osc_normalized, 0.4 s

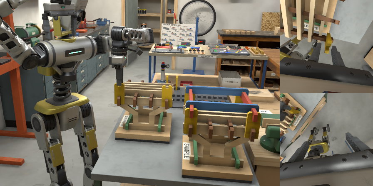R 300 -201 491, 0 0 -100, 0 -100 0, 110. L 425 -4 280, 0 -1 -100, 56 -83 0, 31. Base. Camera 1329 -901 661, -62 71 -32, 75 66 1

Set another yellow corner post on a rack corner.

[0.000, 0.000, 0.000, 0.000, 0.000, 0.000, -1.00, -0.178, 0.462, 0.062, 0.000, -0.005, 0.256, 0.41, 0.000, 0.000, 0.000]
